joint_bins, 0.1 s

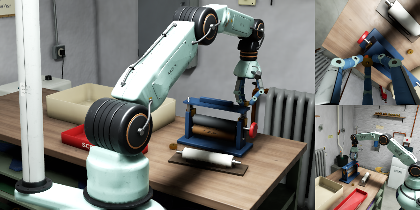R joints 13 49 51 1 76 -108, 641 -148 185, -1 0 -100, -7 100 0, 23, tips 0 -20 146, 17 10 146, -16 10 146. Torso joints 320. Base. Camera -835 -469 638, 87 39 -30, 41 -91 0

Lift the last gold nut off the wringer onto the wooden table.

128 127 129 128 127 85 15 128 128 128 128 128 128 128 128 128 128 128 128 128
